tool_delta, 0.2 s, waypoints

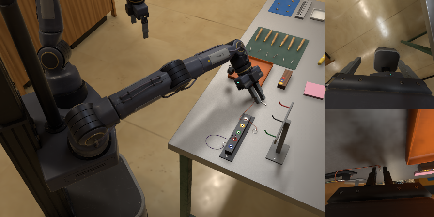R 346 1039 990, 48 70 -53, 74 0 67, 18. L -129 846 1225, 0 100 0, 44 0 -90, 110. Camera 1055, -3 74 67, 100 4 0

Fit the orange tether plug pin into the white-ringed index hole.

R501500502499500499482 L500500500
